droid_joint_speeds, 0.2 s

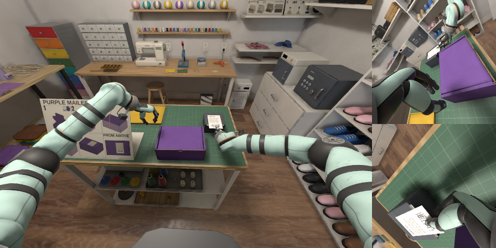R joints 68 41 -91 85 27 -54 -72, 630 -139 75, 99 14 0, 0 0 -100, 0, tips 13 34 105, 14 43 105, 5 37 59. L joints 51 47 -30 86 104 -86 -2, 555 196 177, 3 0 -100, -51 86 -2, 24, tips 13 -21 104, 18 -57 105, 3 -58 105. Torso joints 327. Base. Head 3 41. Camera 104 5 601, 72 4 -69, 5 -100 0

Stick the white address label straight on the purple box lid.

[0.00, 0.00, 0.00, 0.00, 0.00, 0.00, 0.00, 1.00, 0.000, 0.000, 0.000, 0.000, 0.000, 0.000, 0.000, 0.000, -0.014, 0.00, 0.00, 0.00, 0.00, 0.00, 0.00, 0.00, 0.70, 0.000, 0.000, 0.000, 0.000, 0.000, 0.000, 0.000, 0.000, 0.000, 0.000, 0.000, 0.000, 0.00, 0.00, 0.00]
